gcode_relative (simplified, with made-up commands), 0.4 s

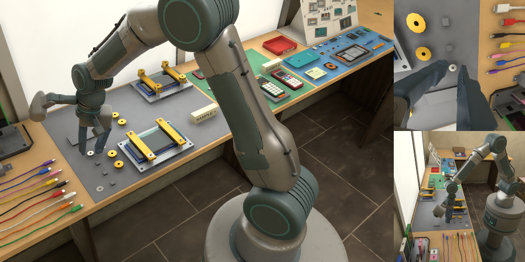R 584 -3 30, 16 14 -98, 71 67 21, 26. Base. Camera 22 474 760, 30 -67 -68, -88 -47 6

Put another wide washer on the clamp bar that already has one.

G91 G1 X-1.5 Y-2.0 Z-14.4 A0.0 B0.0 C0.0 S20.7
